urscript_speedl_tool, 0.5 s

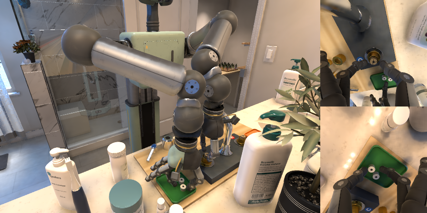R 61 432 371, -3 100 1, -95 -3 31, 27, tips 0 -23 145, 23 102 129, 0 22 147, -23 103 129. L 154 382 457, 0 100 4, 16 4 -99, 28, tips 0 24 145, 23 -102 129, 0 -22 147, -23 -103 129. Base. Camera 467, -1 41 91, 100 1 0

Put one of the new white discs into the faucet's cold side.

speedl(in_tool([0.000, 0.024, 0.002, 0.00, 0.00, 0.00]), a=5) # right
rq_move(200) # right
set_thumb([0.000, 0.000, 0.000]) # right
set_index([0.000, 0.000, 0.000]) # right
set_middle([0.000, 0.000, 0.000]) # right
set_ring([0.000, 0.000, 0.000]) # right
speedl(in_tool([0.000, 0.000, 0.012, 0.00, 0.00, 0.00]), a=5) # left
rq_move(196) # left
set_thumb([0.000, 0.000, 0.000]) # left
set_index([0.000, 0.000, 0.000]) # left
set_middle([0.000, 0.000, 0.000]) # left
set_ring([0.000, 0.000, 0.000]) # left
set_base([0.000, 0.000, 0.000])
